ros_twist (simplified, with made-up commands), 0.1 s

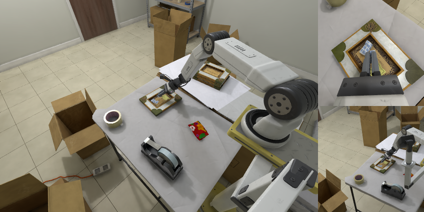R 652 -76 61, 48 60 -64, 78 -62 0, 3. Camera 165 425 763, 46 -46 -76, -71 -70 0

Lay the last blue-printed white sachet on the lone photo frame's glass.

twist: {linear: {x: 0.004, y: -0.006, z: 0.000}, angular: {x: 0.00, y: 0.00, z: 0.00}}
gripper: {position: 0.005}
